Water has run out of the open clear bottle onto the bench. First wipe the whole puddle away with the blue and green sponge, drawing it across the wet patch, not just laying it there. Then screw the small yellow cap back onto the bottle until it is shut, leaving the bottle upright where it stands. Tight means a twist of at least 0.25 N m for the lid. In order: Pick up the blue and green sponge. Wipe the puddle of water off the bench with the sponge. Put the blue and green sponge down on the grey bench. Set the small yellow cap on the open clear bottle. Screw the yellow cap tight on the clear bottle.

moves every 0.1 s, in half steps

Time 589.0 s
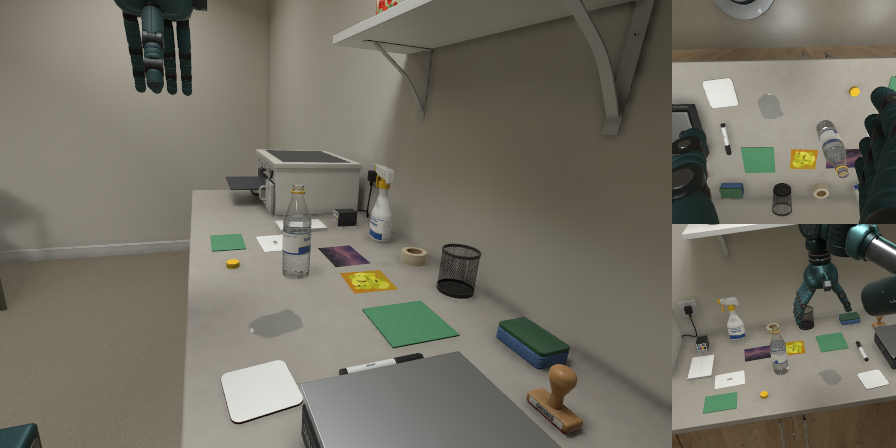C518 R436494391500600500466500594126t500424645i535574647m512574647r488574647l465574647

Rt500501500i500501499m500499500r500499500l500499500
Rt500504499i500514493m500498499r500498499l500498499
Ri500516492
Rt500504500m500497500r500497500l500497500
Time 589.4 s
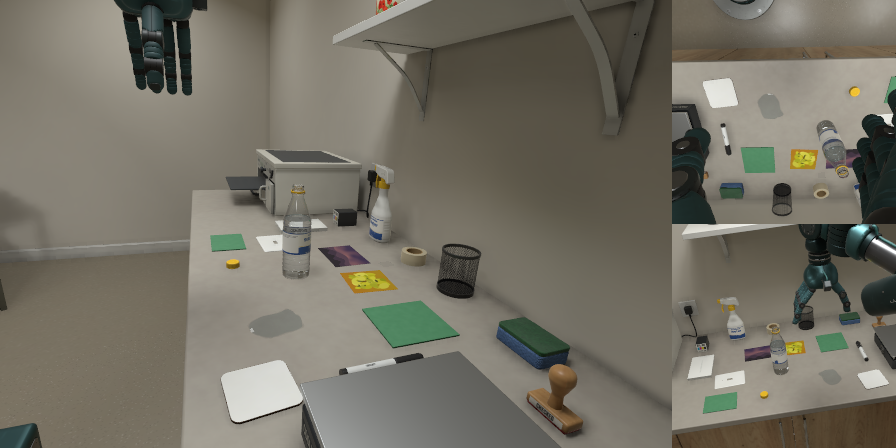C518 R436494391500600500466500594125t500428644i535586641m512571646r488571646l465571646

Rm500496500r500496500l500496500
hold
Rt500501500
hold
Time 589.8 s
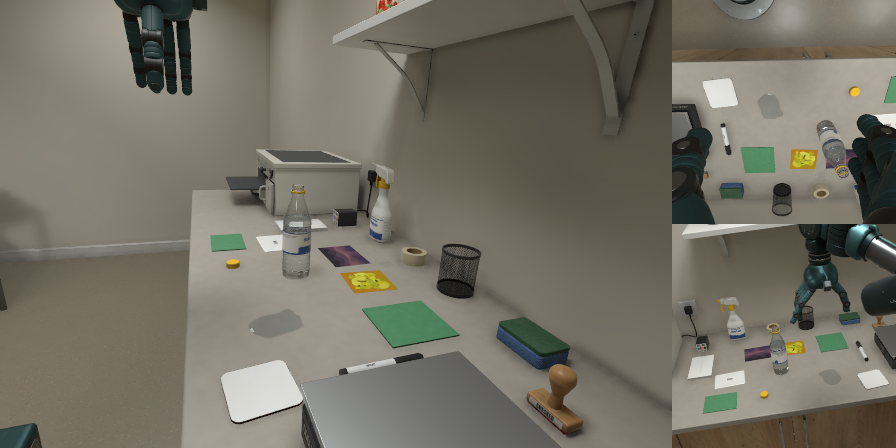C518 R436493391500600500466500594119t500430645i535589639m512567646r488567646l465567646

hold
hold
R511506498
R527514497503500499500
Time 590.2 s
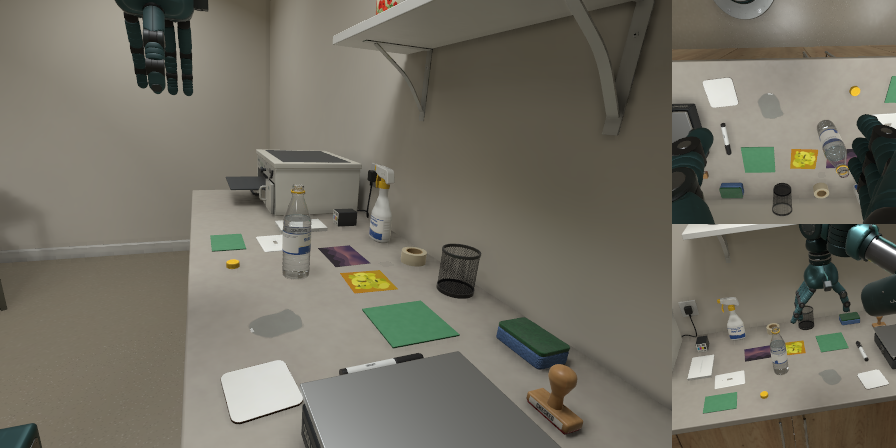C518 R437494391500600500466500594119t500430645i535589639m512567646r488567646l465567646

R548526496
R565536495503500497500
R583548493504500495500
R596554491506500494500
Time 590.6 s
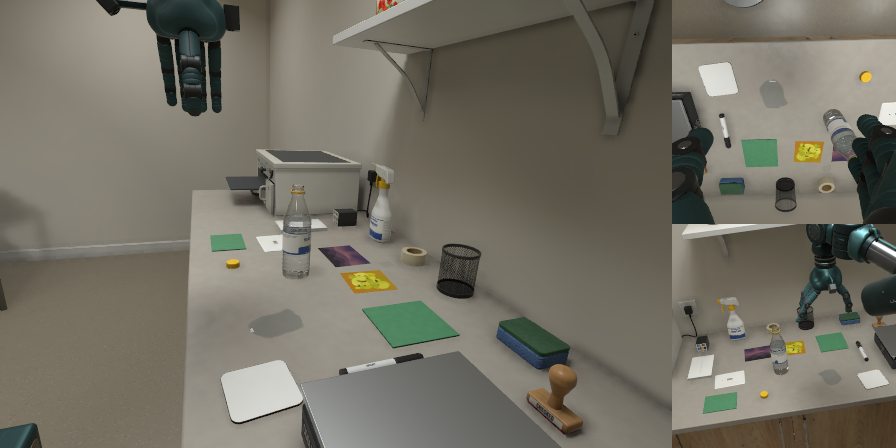C518 R451502389502600503466498594119t500430645i535589639m512567646r488567646l465567646

R603556491506500494500
R606556492506500494500
R605556490505500493500
R606556488505500491500
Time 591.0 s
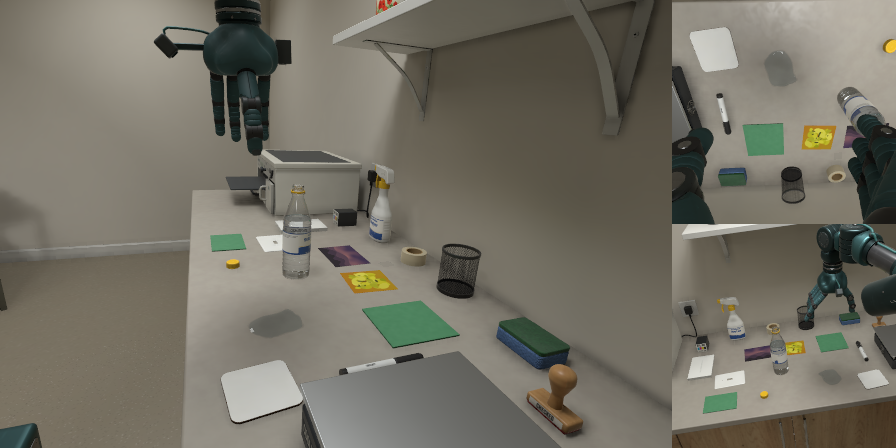C518 R471512388506600506466496594119t500430645i535589639m512567646r488567646l465567646

R605558490505500491500
R605558490505500491500
R604558492503500491500
R604556492503500491500
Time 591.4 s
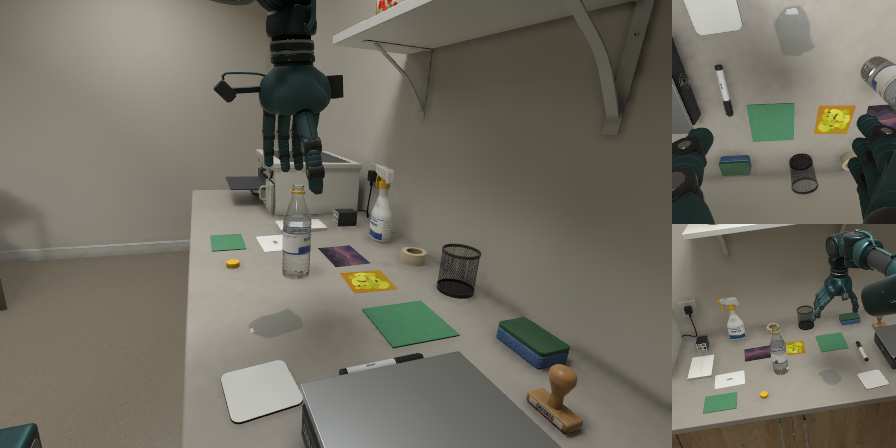C518 R491524386511599509466495594119t500430645i535589639m512567646r488567646l465567646

R603556491503500491500
R605558490503500491500
R604558492503500491500
R604556492503500491500
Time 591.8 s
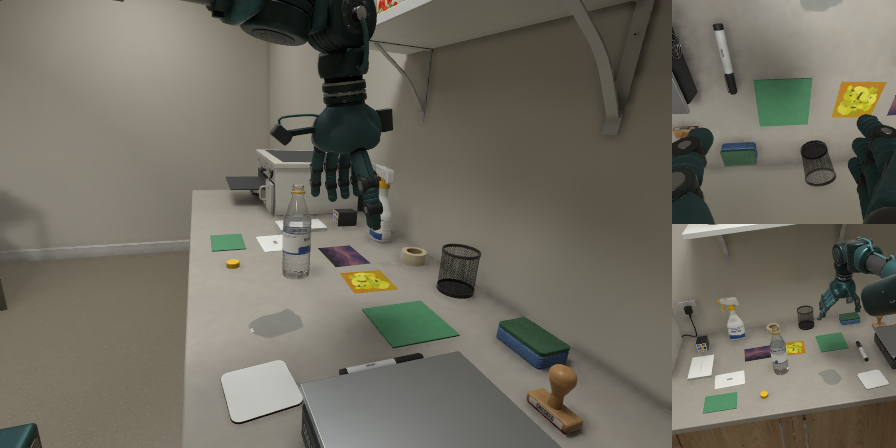C518 R512535385516598511466495594119t500430645i535589639m512567646r488567646l465567646

R604556492501500490500
R605558490501502490500
R604560492501502490500
R603556489503500491500
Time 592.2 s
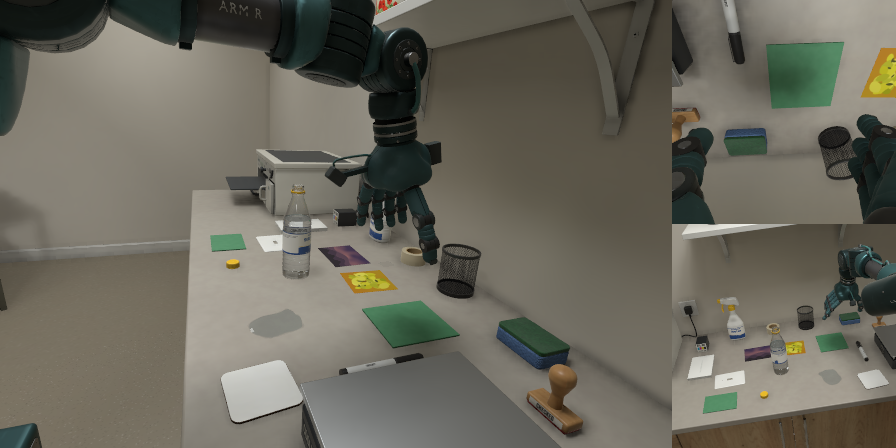C518 R532546383522597512466496594119t500430645i535589639m512567646r488567646l465567646

R603556491503500491500
R603556489502500488500
R604558492502500488500
R604560492502500488500
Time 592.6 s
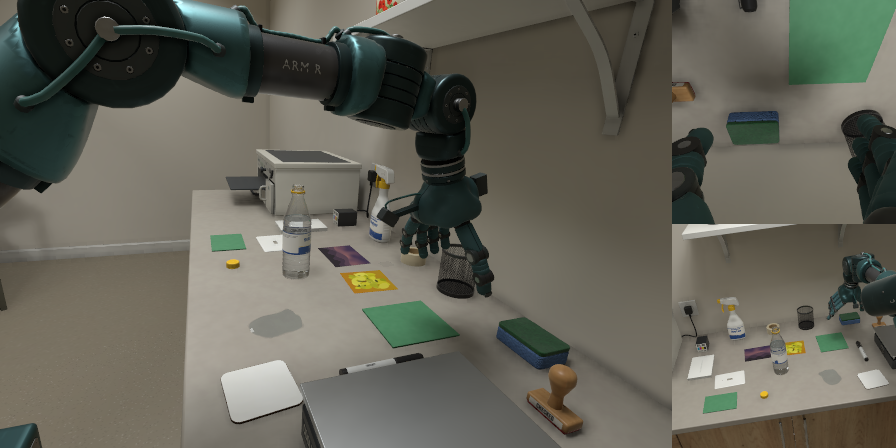C518 R553557382528595514466497594119t500430645i535589639m512567646r488567646l465567646

R603560491502502488500
R603560491502502488500
R597558494501500490500
R589556493
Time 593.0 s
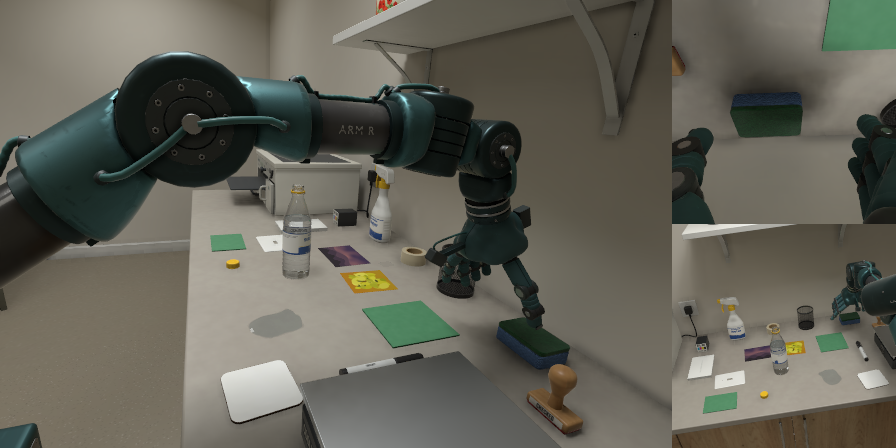C518 R572568380534593514466498594119t500430645i535589639m512567646r488567646l465567646

R576550495499500496500
R563544494
R544534496499500496500
R531526496
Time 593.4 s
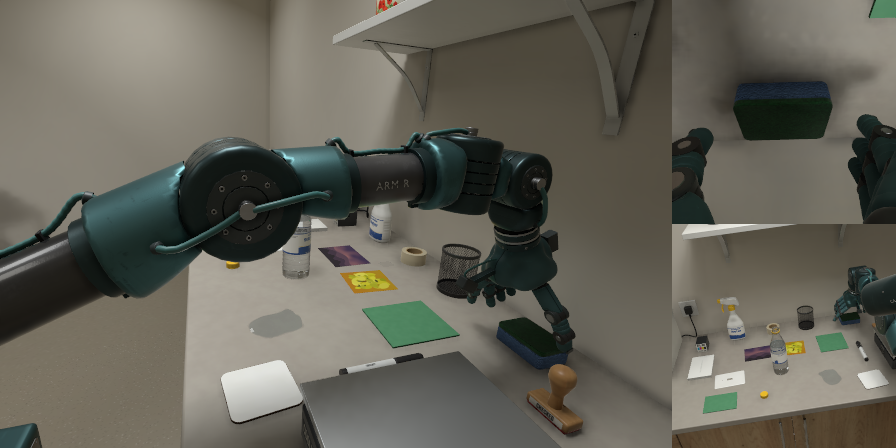C518 R583576379536592514466499594119t500430645i535589639m512567646r488567646l465567646

R515512499
hold
hold
R502508505
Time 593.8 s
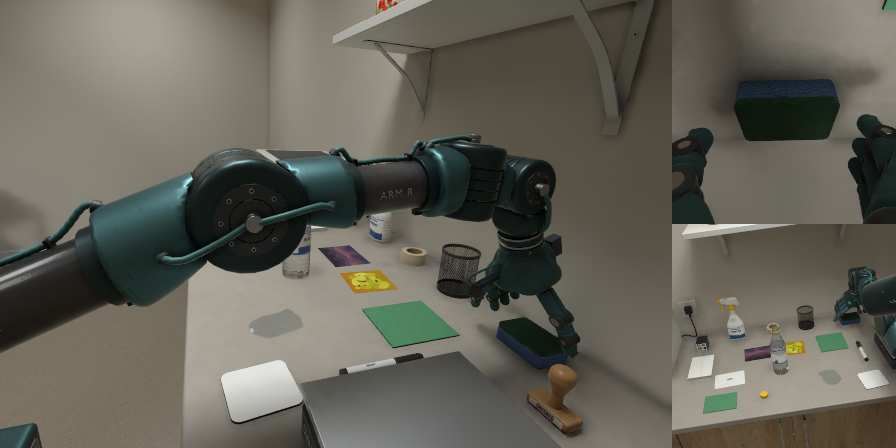C518 R584577379536592514466499594119t500430645i535589639m512567646r488567646l465567646

R506520506
R507532509
R511534506
R511532506
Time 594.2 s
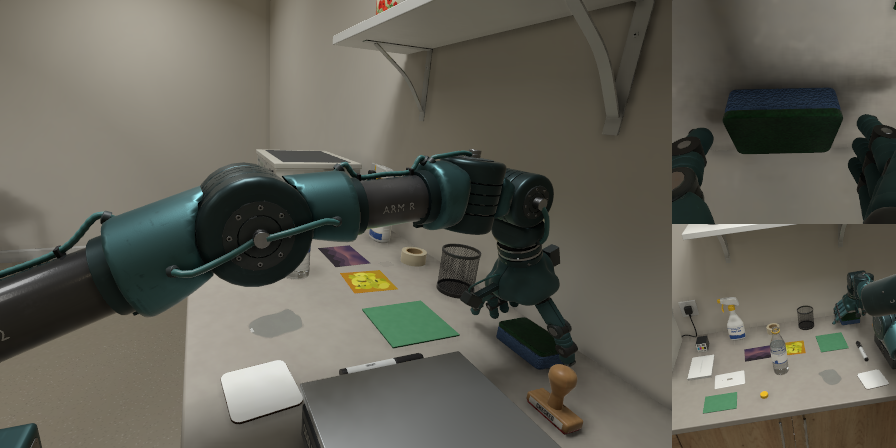C518 R586583380536592514466499594119t500430645i535589639m512567646r488567646l465567646

R509530503
R506520502
R504516501
R504506501
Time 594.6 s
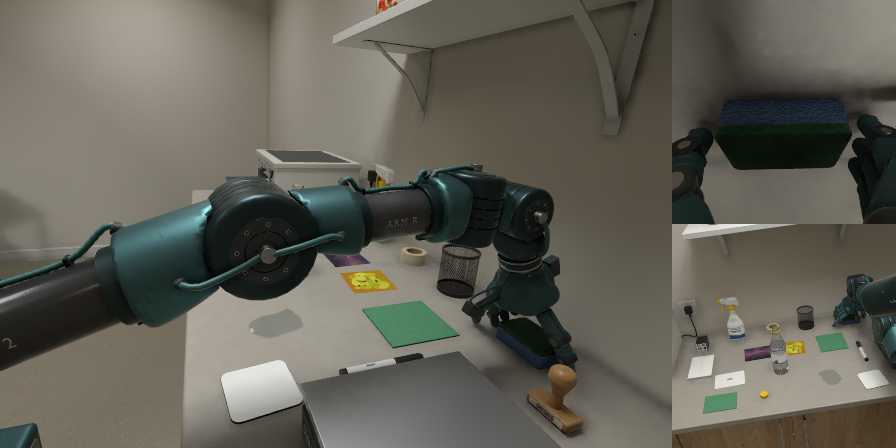C518 R587587381536592514466499594119t500430645i535589639m512567646r488567646l465567646

hold
hold
hold
Ri500507495m500492502r500492502l500497500
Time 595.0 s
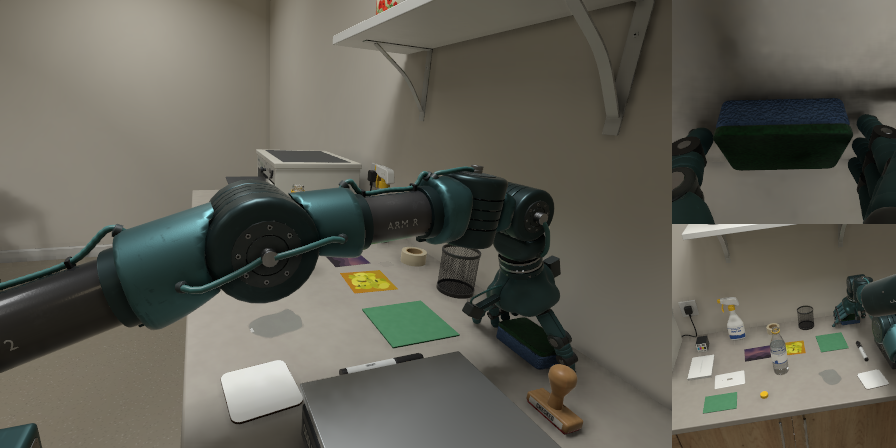C518 R587587381536592514466499594118t500430645i535590639m512567646r488567646l465567646

Rt500503501
Ri500507495m500492502r500492502l500497500
Ri500505497m500493501r500493501l500498500
hold
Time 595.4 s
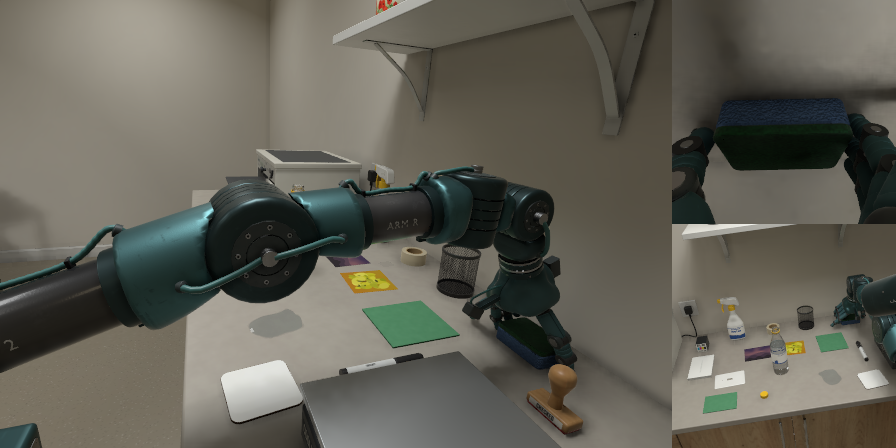C518 R587587381536592514466499594107t500432645i535599633m512557649r488557649l465563647

Ri500501499m500496500r500496500l500499500
Rt500502500i500502498m500496500r500496500
Ri500503498
Ri500503498m500497500r500497500
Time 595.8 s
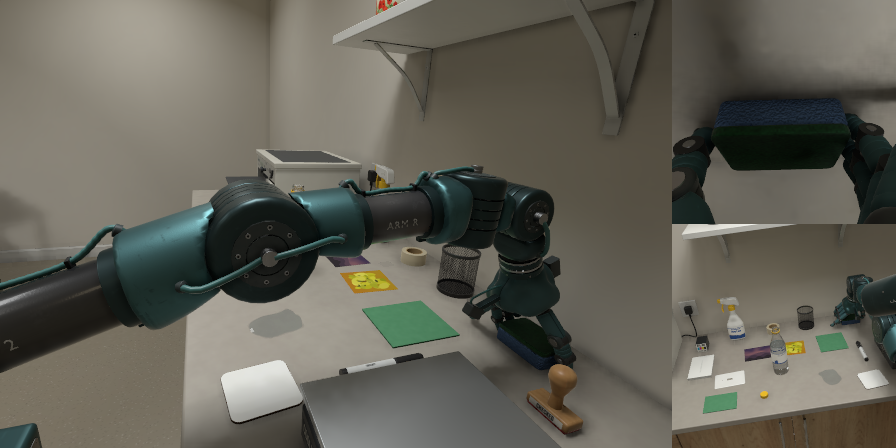C518 R587587381536592514466499594101t500434646i535599632m512553649r488553649l465563647

Rt500502500i500503498m500497500r500497500
Rt500502500i500502498
Rt500503500i500503497m500498499r500498499
Rt500503500i500500499m500498499r500498499
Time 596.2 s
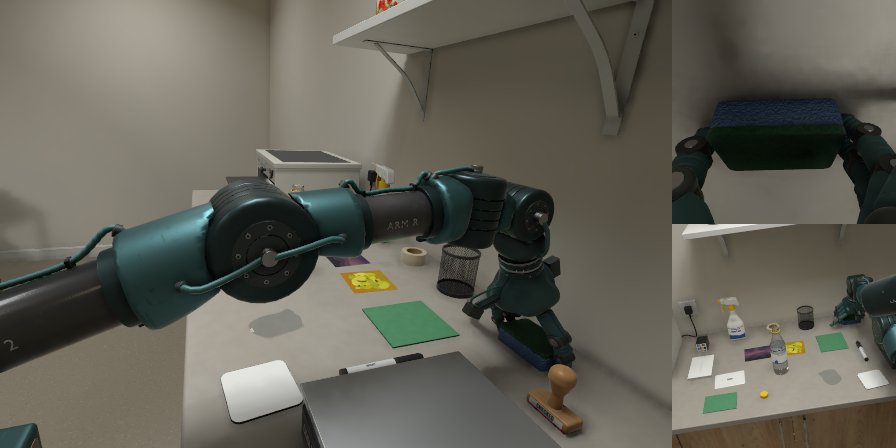C518 R587587381536592514466499594095t500436646i535602630m512550648r488550648l465563647

Rt500503500i500498501m500498499r500498499
Rt500503500i500497502m500497499r500497499
Rt500503500m500497499r500497499
Rt500504500i500499501m500496499r500496499
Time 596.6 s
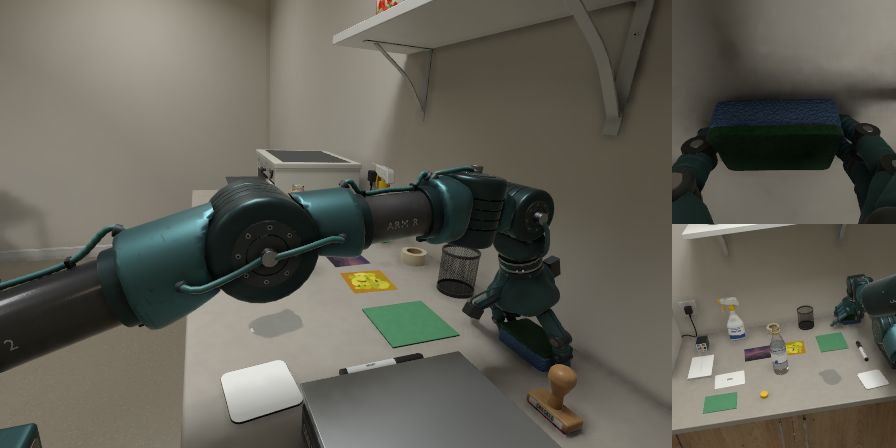C518 R587587381536592514466499594091t500438646i535599631m512547647r488548647l465563647

Rt500505500i500499501
Rt500505500r500497500
Rt500505500m500498500
Rt500505500
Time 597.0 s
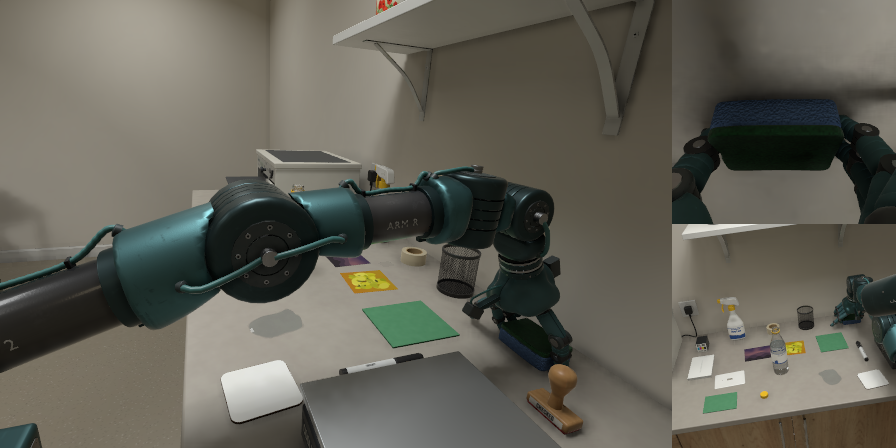C518 R587587381536592514466499594087t500441645i535598632m512546646r488547647l465563647

Rt500505500
Rt500506500
Rt500506500i500501500
Rt500506500
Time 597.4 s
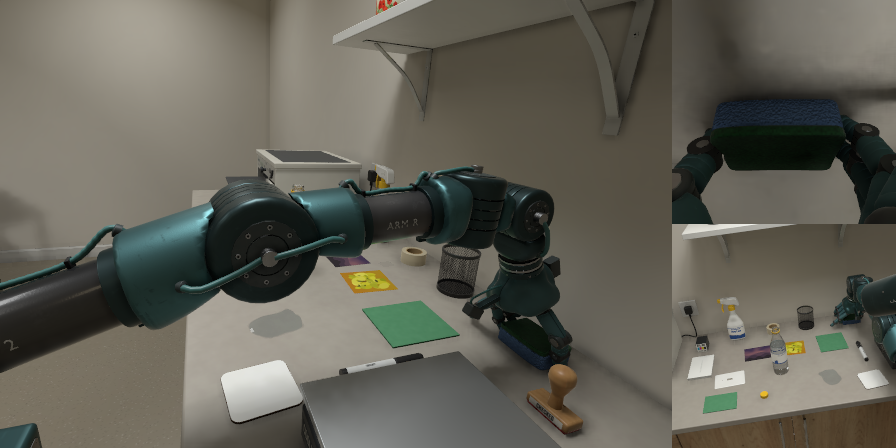C518 R587587381536592514466499594084t500444645i535600632m512546647r488547647l465563647

R498498499t500506500
R491488501t500506500i500501499
R477470505500498500500t500506500i500503498
R454456511500496500500t500506500
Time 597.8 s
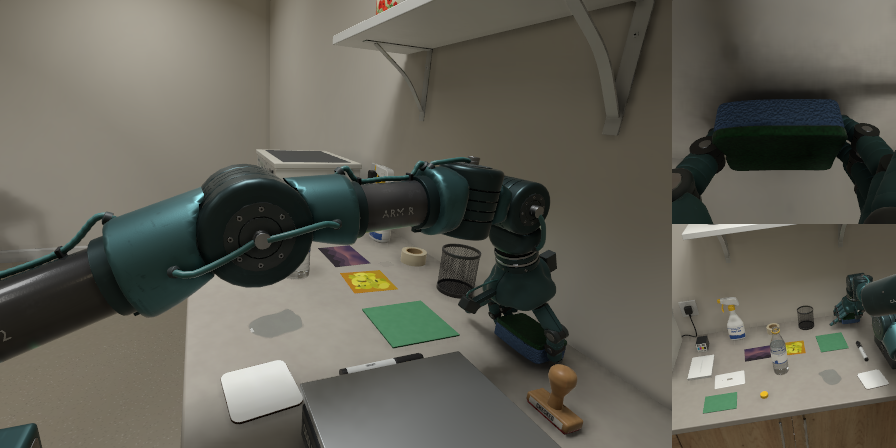C518 R585584382536592514465499594082t500446645i535601631m512546647r488547647l465563647

R431450516500494500500t500507500
R408456521500492500500i500499501
R393466522500488500500i500498502
R383480525498486499500t500506500
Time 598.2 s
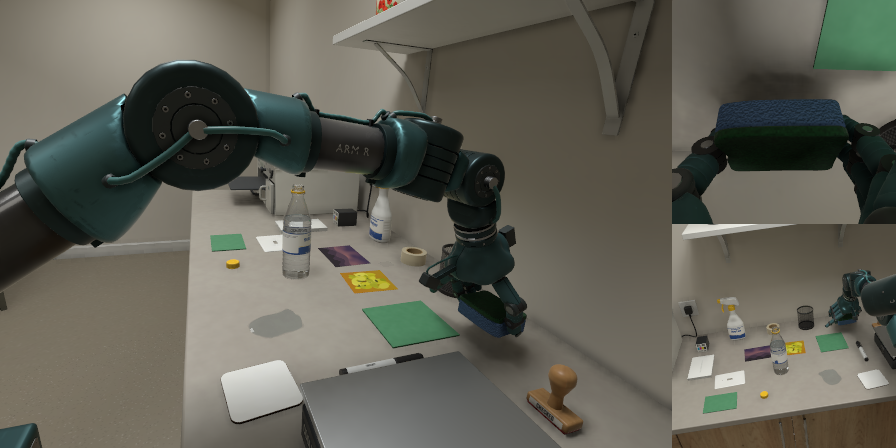C518 R567576385536592517459499591080t500448645i535601631m512547647r488547647l465563647

R383490525498486499500i500500499
R380498528497486501500i500501499
R381500524499486502500i500500499
R381502526499486502500i500499501
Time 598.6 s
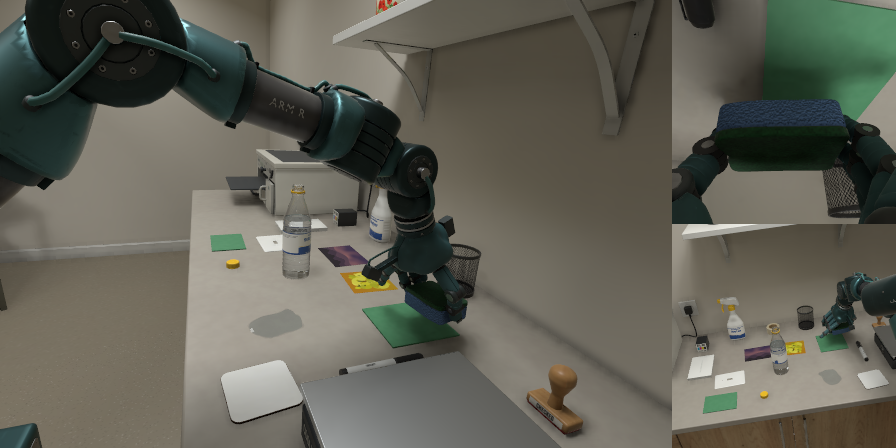C518 R544575390535592519451500587080t500449645i535600631m512547647r488547647l465563647

R381500526501488503500
R383502525499488502500t500504500
R383500525499488502500
R383504525499486502500
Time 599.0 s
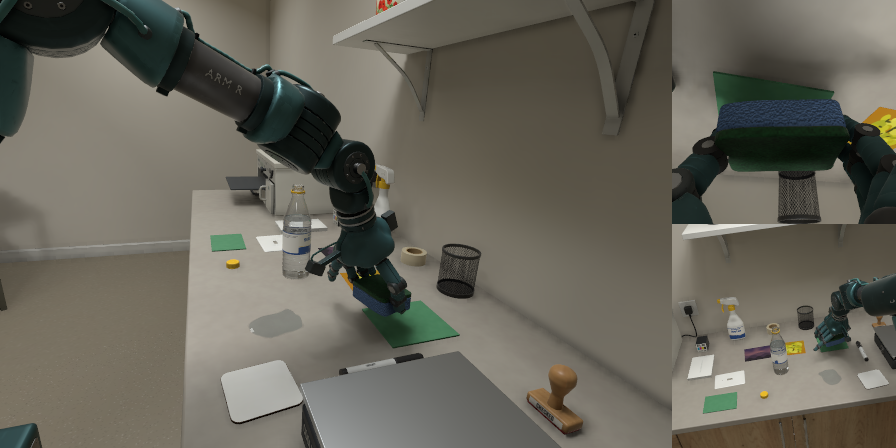C518 R521576395533592522444500583079t500449645i535599632m512547647r488547647l465563647

R383506525499484502500
R390516523502486501500
R399526522501490503500
R422538517501492503500
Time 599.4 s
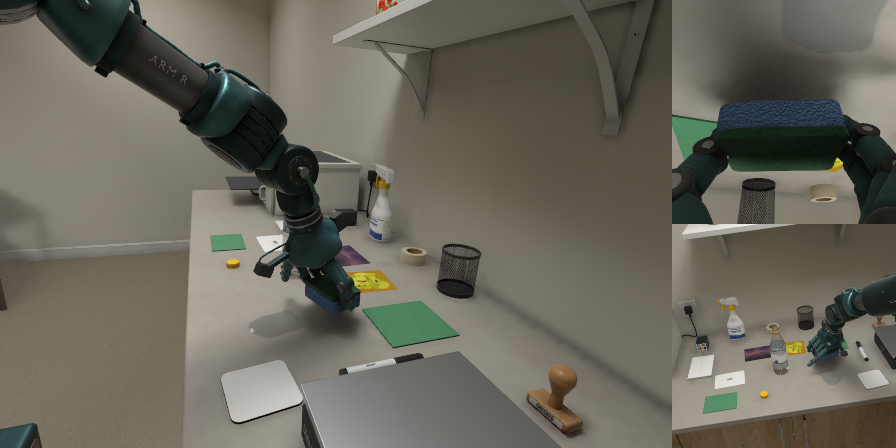C518 R500579400530592525437499578079t500449644i535599632m512547647r488547647l465563647

R445546513501494503500
R468548508
R482542504500498500500
R493526502500498500500
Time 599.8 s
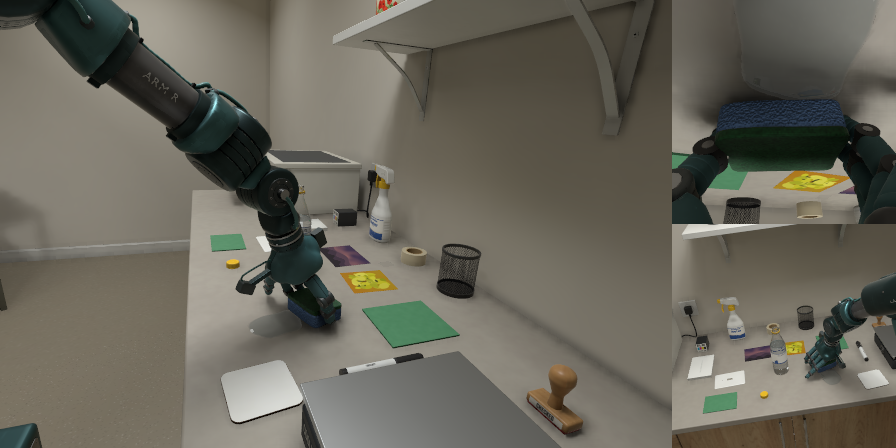C518 R494588401530592526436499576079t500449644i535599632m512547646r488547647l465563647

hold
hold
R493504495495500507500
R483502488494498511500
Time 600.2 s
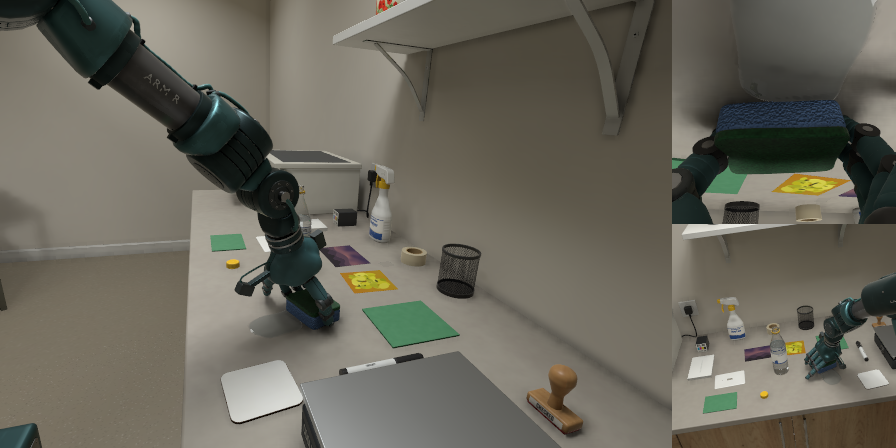C518 R493588401527593526435497576079t500449644i535599632m512547646r488547647l465563647

R473502480495498509500
R463502472
R457500470499498502500
R452502467
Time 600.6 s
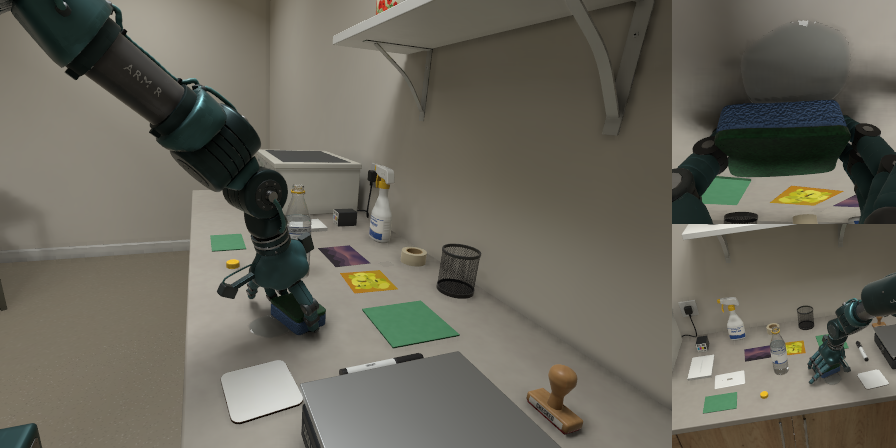C518 R486588396524594525434496575080t500450644i535599632m512547646r488547647l465563647

R450502466500498500500m500498500
R450500466
R450500466500498500500
R450500466
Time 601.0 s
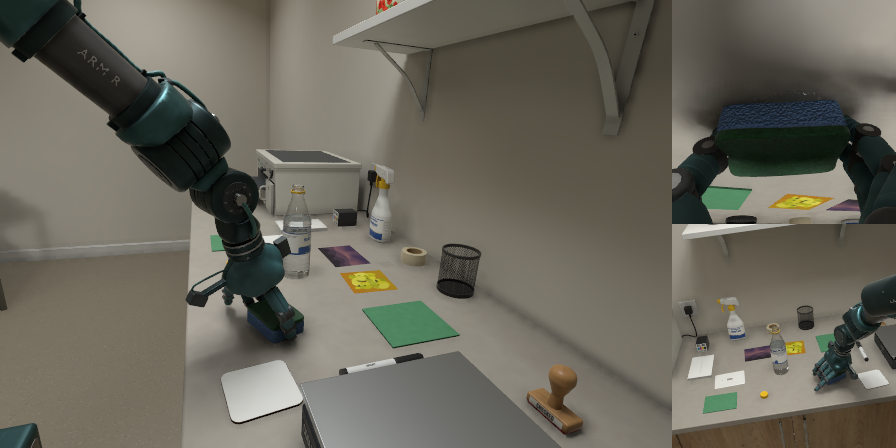C518 R476588389524594526434496575080t500450644i535599632m512547646r488547647l465563647

R450502466499498502500
R452500468497498501500
R453500482498496499500
R459500496500494500500
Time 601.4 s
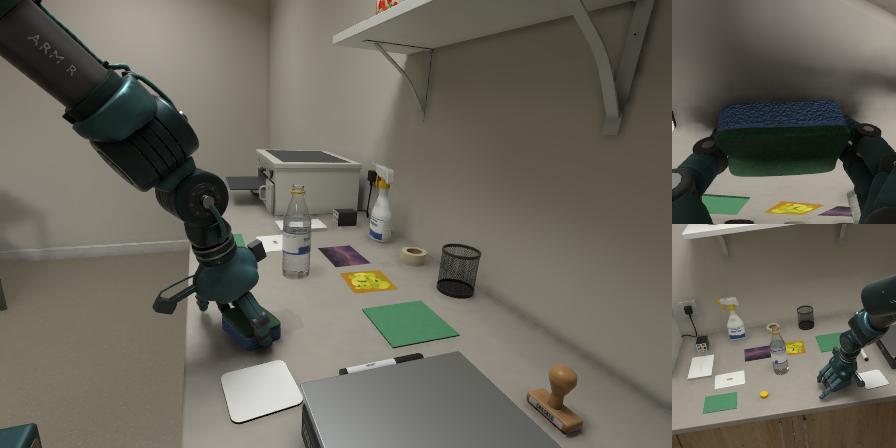C518 R467588384524594525432497573080t500450644i535599632m512547646r488547647l465563647

R488502517
R519502530
R542502538
R551500537
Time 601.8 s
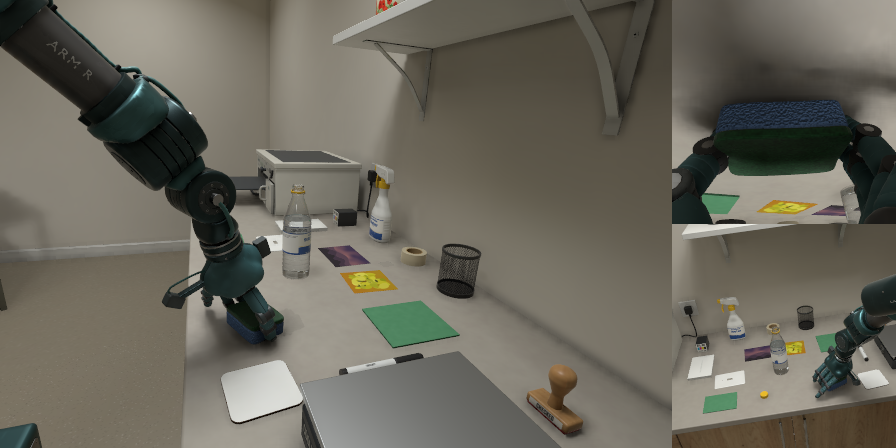C518 R470588389522594526431496572080t500450644i535599632m512548646r488547647l465563647

R551500535500502500500
R551502535
R550500534
R550500534500502500500
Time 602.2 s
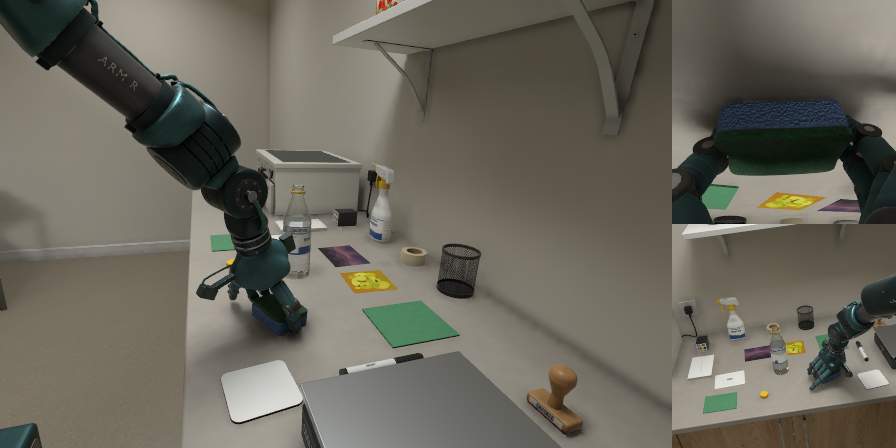C518 R480588396522594526432496573080t500450644i535599632m512548646r488547647l465563647

R550502534
R550502534501504498500
R546502531
R540500526m500498500
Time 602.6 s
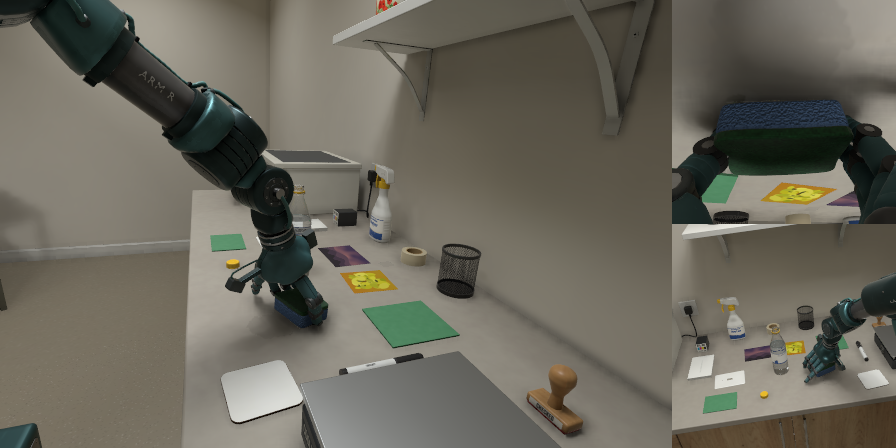C518 R488588402523594525433497574080t500450644i535599632m512548646r488547647l465563647

R524500517500500500500
R510500508
hold
hold
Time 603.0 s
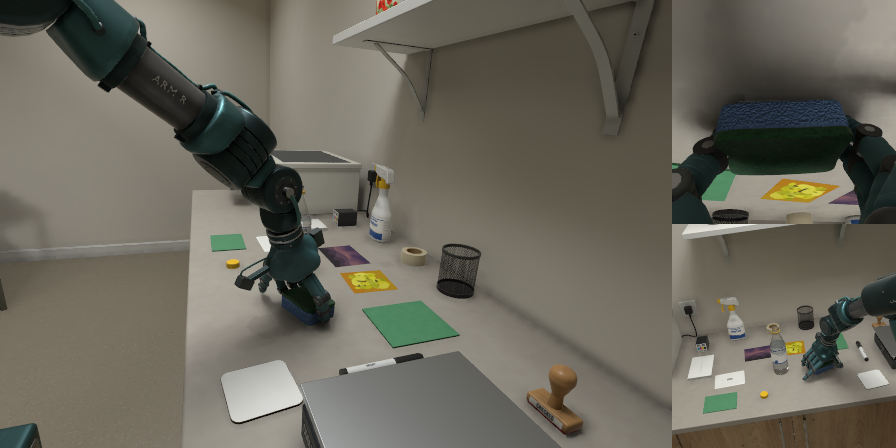C518 R491588404523594525433497575080t500450644i535599632m512548646r488547647l465563647

R510500508499500497500
R523496514497502497500
R530482510
R537464498499504497500
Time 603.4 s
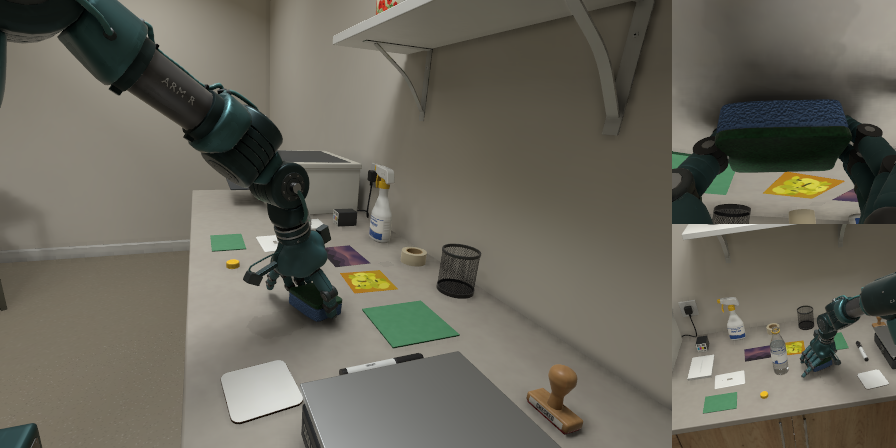C518 R496586405525594523434499575080t500450644i535599632m512548646r488548647l465563647

R554452485499504497500
R575450479499506497500
R596458474501512498500
R605468471501516498500
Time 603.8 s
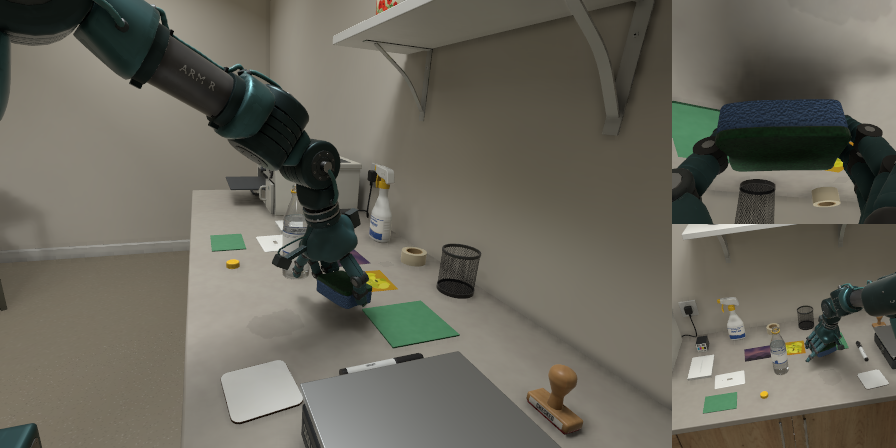C518 R511577401527594522438500579080t500450644i535599632m512548646r488548647l465563647

R615482468501516498500
R617490469501516498500
R617500467501514498500
R615500468501514496500
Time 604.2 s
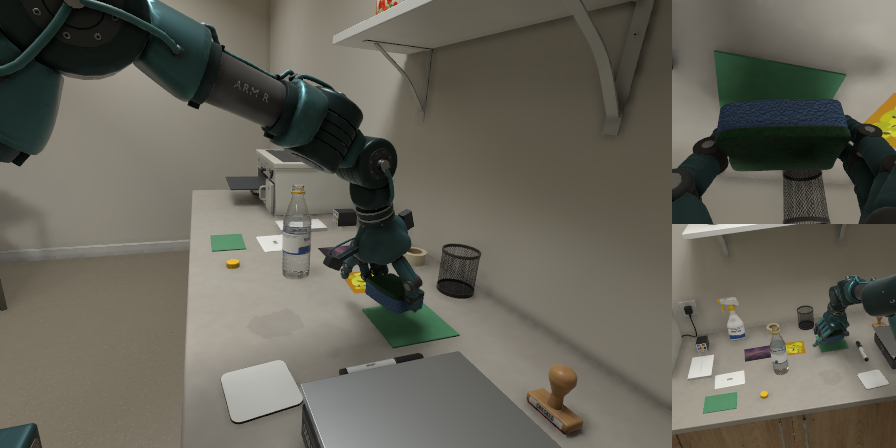C518 R533575395530593519447500585080t500450644i535599632m512548646r488548647l465563647

R617500469501512496500
R616500470501512496500
R617502469501514498500
R617502469501514498500
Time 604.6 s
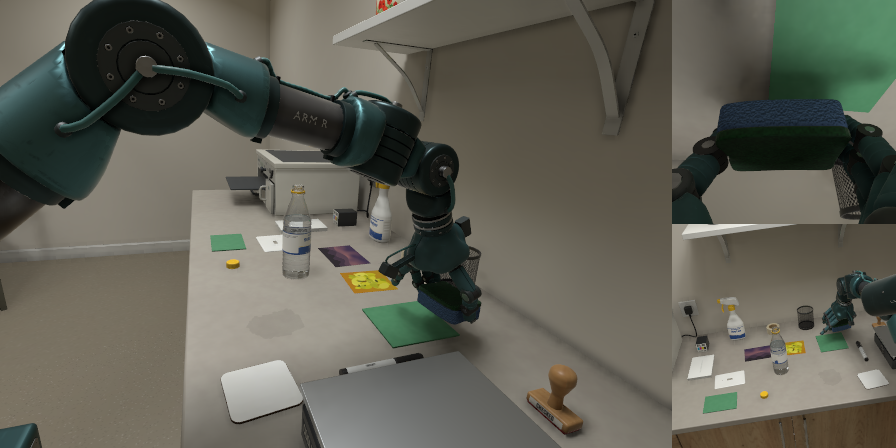C518 R553575390533593517453500588080t500450644i535599632m512548646r488548647l465563647

R617504469503516499500
R613506467503516497500
R603514470503514497500
R590518478501508496500
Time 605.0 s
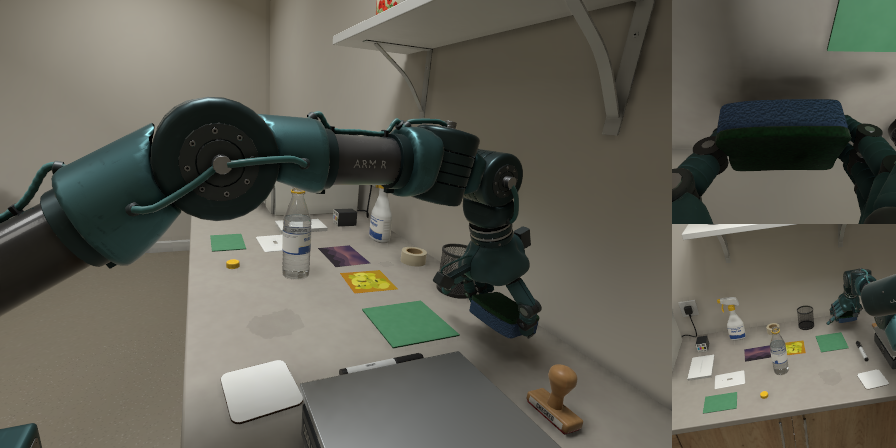C518 R577577384535592515463499593080t500450644i535599632m512548646r488548647l465563647

R572528481501506496500
R553540487501506496500
R536544489
R520542496
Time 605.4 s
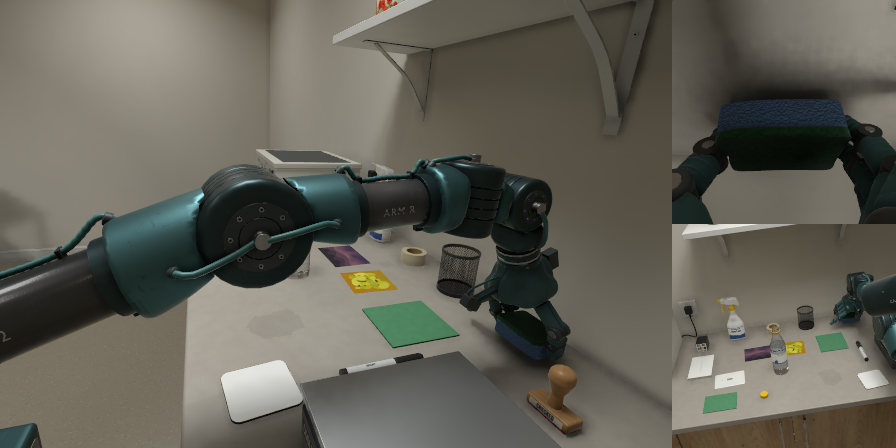C518 R586585381536592515466499594080t500450644i535599632m512548646r488548647l465563647

R511526498500500500500
R504514501
hold
hold
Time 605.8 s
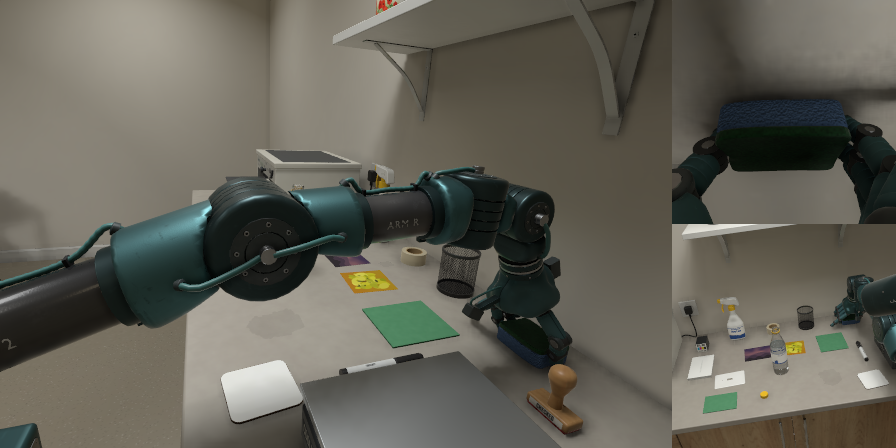C518 R587587381536592515466498594080t500450644i535599632m512548646r488548647l465563647

hold
Rt500494500m500506500r500508500l500498502
Rt500505502m500504500r500506500
Rm500503500r500505500
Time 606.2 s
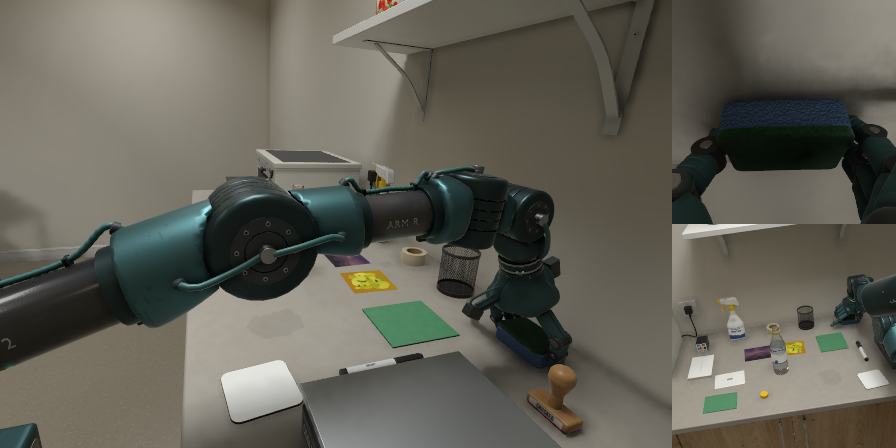C518 R587587381536592515466498594088t500447645i535599632m512553646r488553647l465562648

Rt500505503m500502501r500503501l500501501
Rl500503500
Rm500501501r500502501l500503500
Rt500500501m500502500r500503500l500504499
